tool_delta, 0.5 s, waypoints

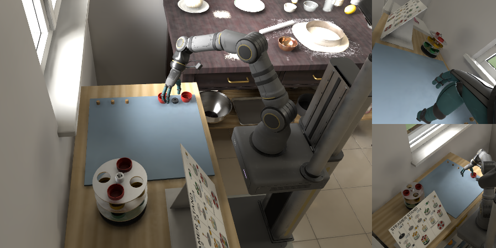R 17 945 1067, 9 99 -9, -63 -1 -78, 64, tips 12 1 104, 18 78 105, 3 78 105. Base. Camera 1095, 5 72 69, 100 -8 0

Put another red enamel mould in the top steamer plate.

R454358542504497480500t500501500i500500500m500500500 B500500500
